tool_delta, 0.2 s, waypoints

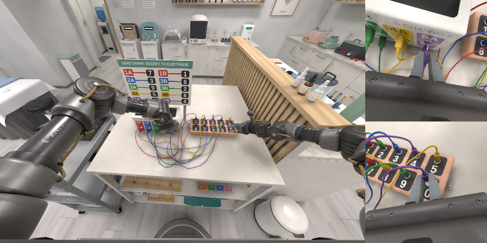R 346 605 566, -35 62 71, 89 0 45, 12. L -73 591 522, 4 84 54, 100 0 -7, 12. Base. Head 0 45. Camera 690, 0 71 71, 100 0 0

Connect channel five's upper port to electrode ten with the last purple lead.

R488500508500500500488 L512500509500500499488 B500500500 E501500
